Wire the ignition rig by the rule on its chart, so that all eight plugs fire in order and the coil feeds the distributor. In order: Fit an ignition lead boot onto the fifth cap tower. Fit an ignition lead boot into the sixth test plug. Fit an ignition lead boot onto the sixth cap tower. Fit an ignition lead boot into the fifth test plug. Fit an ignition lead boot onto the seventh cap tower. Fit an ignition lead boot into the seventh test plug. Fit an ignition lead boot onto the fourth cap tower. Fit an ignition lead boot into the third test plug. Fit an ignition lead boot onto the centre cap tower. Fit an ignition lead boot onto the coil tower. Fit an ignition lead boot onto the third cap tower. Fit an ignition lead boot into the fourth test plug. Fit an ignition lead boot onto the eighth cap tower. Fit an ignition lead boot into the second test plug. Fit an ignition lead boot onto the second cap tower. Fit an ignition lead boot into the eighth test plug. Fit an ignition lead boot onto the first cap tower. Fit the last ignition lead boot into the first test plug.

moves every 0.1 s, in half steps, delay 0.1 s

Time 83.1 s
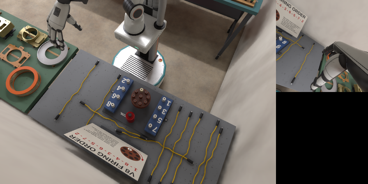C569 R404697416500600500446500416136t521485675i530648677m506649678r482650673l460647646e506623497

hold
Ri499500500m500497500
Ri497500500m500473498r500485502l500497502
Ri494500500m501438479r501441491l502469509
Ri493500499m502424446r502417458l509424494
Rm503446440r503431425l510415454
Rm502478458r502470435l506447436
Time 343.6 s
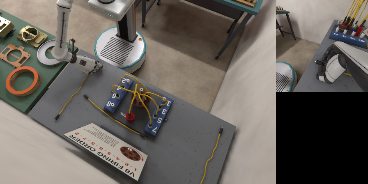C569 R422782424521589540589500454013t525542655i525591657m509562605r486557594l470555585e407662484

R499502504t499500500
R499502504500502500500
Rt499503500i500497500
Rt499505500i500495500
R500502503
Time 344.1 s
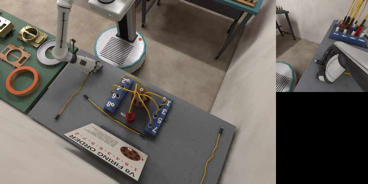C569 R422782424521589540588500453011t525544654i525590656m509562605r486557594l470555585e407662484

Ri500496500
Rt499502500i500496500
Ri500496500
Rt499503501i500496501
Rt499503501i500496501
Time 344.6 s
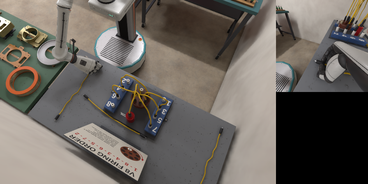C569 R422782424521589540588500453003t525548654i525583656m509562605r486557594l470555585e407662484

Rt499501499i500498499
Rt500506497i501493496m500500497r500501497l500501497
Rt501512494i502488493m500499495r500500496l501501496
Rt502514494i503486493r500500496
Rt502516494i503486493m500500495r500500496l501501496
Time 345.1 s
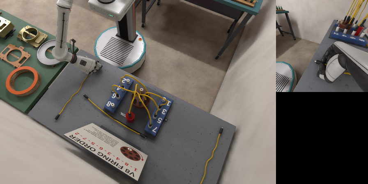C569 R422783424521589540588500453000t525550653i526581655m509561601r486557590l470556582e407662484

Rt501515494m500500495r499500496
Rr499500496l501501497
Rm500500496r500501496l500501497
Rm500500496r500501496l500501497
R500498503
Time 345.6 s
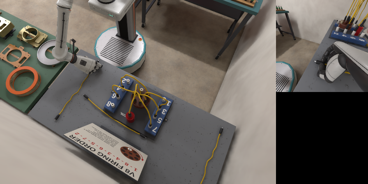C569 R422783424521589540588500453000t525550653i527581656m509561594r486557584l470558576e407662484

R501486501m500501496r500501497l500501497
R501470501497502497500t502513495i502487494l500501497
R509444502490508491500t502508497i501491496m500501497r500501497
R520424502483514480500t502507498i500493497m500502498r499502498l500501498
R542416498473520462500
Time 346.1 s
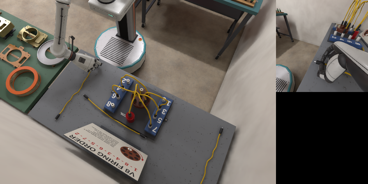C569 R425772423530590532585490449001t525550654i527581656m509563589r486559580l469559572e407653489

R564418496466524445500t502509496i501492496m500501500r499502499
R572416492463514434500t502511495i502490495l501500500
R573412488459502430500t502513494i502489494
R562420489453494436500t502514493i502487493
R551426495446490440500t502515493i502486492r500501500
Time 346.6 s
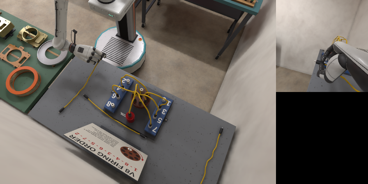C569 R444749419572569501562436454001t525550654i526581656m509564589r486561579l469560572e405650492

R538432502440492450500
R531438507433496458500
R526428507428506469500
R521410500424520479500
R514386497432534489500
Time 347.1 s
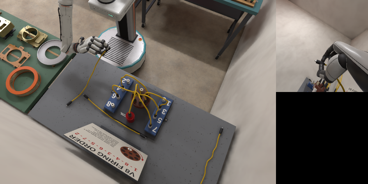C569 R453724417589528463534407513001t525550654i526581656m509564589r486561579l469560572e408653488

R508376494446540497500
R504372496462542500500
R501376496477544501500
R498382496486546501500
R498396496496544499500
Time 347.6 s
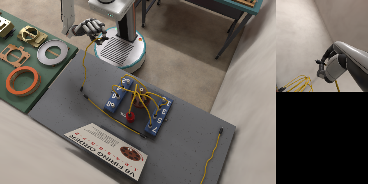C569 R453693413567512427544414526001t526550654i526581656m509564589r486561579l469560572e415632504

R498402493504542496500
R497410492510544492500
R495414490512548487500
R497420492512552484500
R501440490503556494500
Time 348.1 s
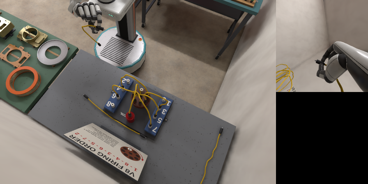C569 R450669408531516406544410499001t526550654i526581656m509564589r486561579l469560572e430614533

R507470490492558509500
R512512487488554522500
R518554486489544527500
R522596482494526522500
R530618476502506515500
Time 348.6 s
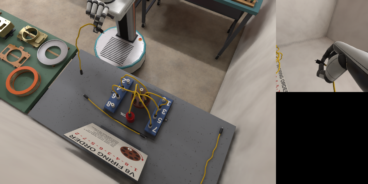C569 R451671404484510402551416483001t526550654i526581656m509564589r486561579l469560572e438611544

R544616461514492521500
R557604449523486532500
R568588440530482541500
R574580437535478545500
R575576436538478548500
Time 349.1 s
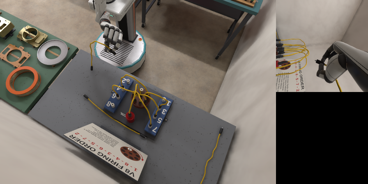C569 R466700390488522403574437476001t526550654i526581656m509564589r486561579l469560572e440619521

R576576434539478549500
R578574436540476548500
R575572436537476545500
R565568435532482540500
R555566434524488533500
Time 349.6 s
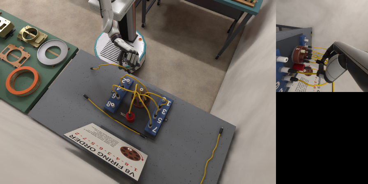C569 R488724372489548413597485480001t526550654i526581656m509564589r486561579l469560572e446625510

R541560437515492519500
R529554445507494507500
R514538458
R503520473
R498506487
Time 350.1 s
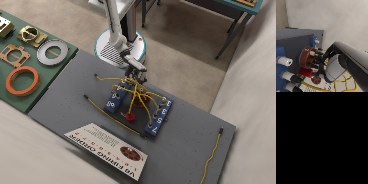C569 R497740357487555418599500484001t526550654i526581656m509564589r486561579l469560572e453639495

R497498497
Rt500514493i502488494
Rt499510495i501492496m500500499
Rt499506497i501495498
hold
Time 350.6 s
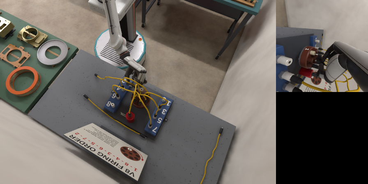C569 R497741356488555417599499485001t525550654i526581656m509564588r486561579l469560572e452641493

Rm500500501
Rt500507497
hold
hold
hold
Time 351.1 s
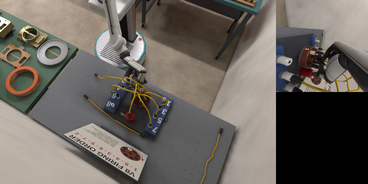C569 R497741356488555417599499485002t525550654i526581656m509564589r486561579l469560572e452641493

hold
hold
hold
hold
hold
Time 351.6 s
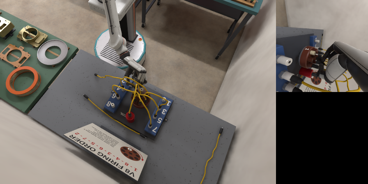C569 R497741356488555417599499485002t525550654i526581656m509564589r486561579l469560572e452641493

hold
hold
hold
hold
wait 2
R500502500
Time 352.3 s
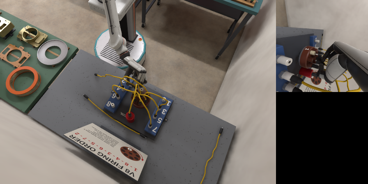C569 R497741356488555417599499485002t525550654i526581656m509564589r486561579l469560572e452641493

R500506497
R498510496
R500512494
R503512494
R504508493
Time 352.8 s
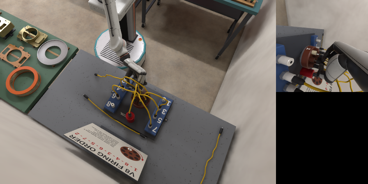C569 R497744354487555418599499485002t525550654i526581656m509564589r486561579l469560572e453644491

R502500491
R503502494497500500500
R503504503490500505500
R505504510483500509500t500509496i501492497
R503504514481500512500t501510496i502491496
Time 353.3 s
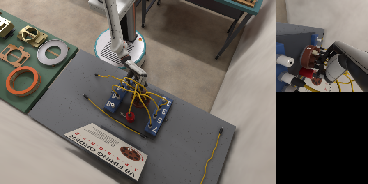C569 R498745353486549414599501485001t524550654i526581656m509564589r486561579l469560572e454645490

R502504513482500511500t502512495i502489495
R499504510489500509500t502513494i502488494
R497502506496500504500t502515493i502486493
Rt502516492i503485492
hold
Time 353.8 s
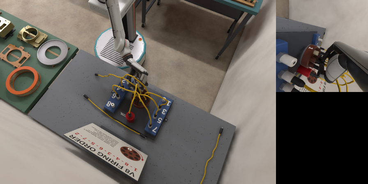C569 R498745354484541410599506485000t525551654i526581656m509564589r486561579l469560572e456645490

hold
hold
hold
hold
hold
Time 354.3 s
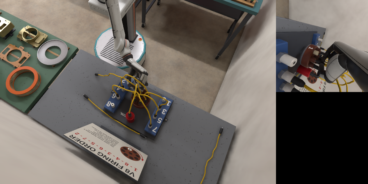C569 R498745354484541410599506484000t525551654i526581656m509564589r486561579l469560572e456645490

R497508503500500497500
R496514502500500494500
R494518503500500494500
R494520503500500494500
R494524503
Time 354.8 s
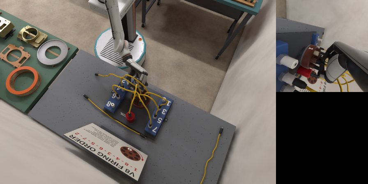C569 R498746354486541410599501485000t523551653i526581656m509564589r486561579l469560572e455646489

R493524502
hold
R494518503
Rt505515493i503485493
hold
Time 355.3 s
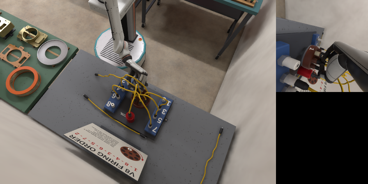C569 R498747354486541410599500485000t523551653i526581656m509564589r486561579l469560572e455647489

hold
R496510504
R499504504500502500500
R500500506
R500496506
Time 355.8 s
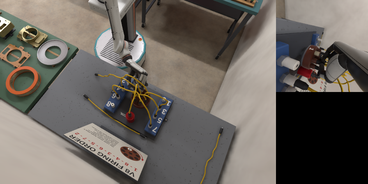C569 R498747354486541410599500484000t524551654i526581656m509564589r486561579l469560572e455646489

hold
hold
hold
Rt502508497i501492497
Rt500500499i500499500
Rt500499500i500501500
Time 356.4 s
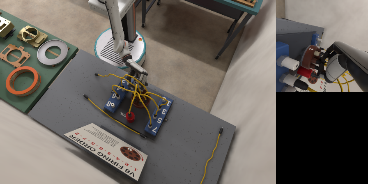C569 R498746354485541410599500484001t525550654i526581657m509564589r486561579l469560572e455646489

Rt500499499i500502499
Rt500499499i500502499
R499496501t501498500i500502500
Rt501494501i499507500m500498506r500498505l501498505
Rt500495501i499506500m500499508l500498504
Rt500497500i499504500m500500508r500497509l501497507
